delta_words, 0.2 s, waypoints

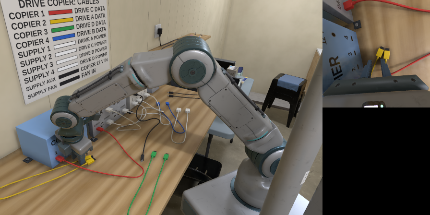R -248 528 605, -6 95 29, 83 21 -51, 25. Base. Camera 548, 3 47 88, 100 -6 0

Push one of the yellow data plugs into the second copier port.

R right 4 down 1 away 3 tipnear 1 tipright 1 B500500500
